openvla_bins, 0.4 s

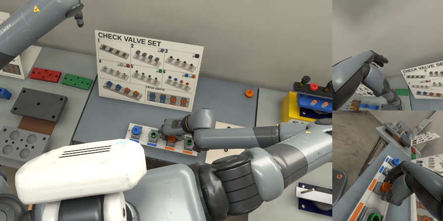R 22 109 1027, 1 43 91, -97 -20 10, 26, tips 17 24 123, 25 66 124, 6 67 124, -14 43 56. L -243 -290 714, 0 42 91, 21 89 -41, 96, tips 17 13 122, 29 -106 123, 6 -107 125, -18 -107 121. Camera 1032, 0 -42 -91

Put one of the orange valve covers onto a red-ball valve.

127 128 129 128 131 135 31 127 121 133 129 132 130 128 131 130 128 128 128 128 128 128 128 128 128 255 128 128 128 128 128 128 128 128 128 128 128 128
